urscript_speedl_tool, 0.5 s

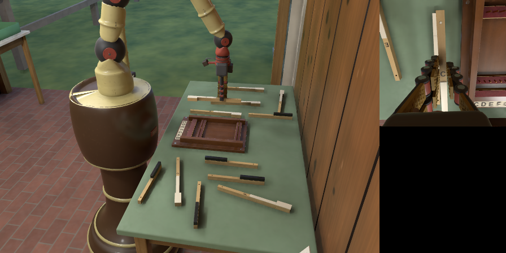R 133 705 1435, 0 100 1, -19 1 -98, 12. Base. Camera 1640, -2 52 85, 100 3 0

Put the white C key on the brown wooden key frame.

speedl(in_tool([0.029, 0.168, 0.025, 0.00, 0.01, 0.02]), a=5)
rq_move(255)
set_base([0.000, 0.000, 0.000])
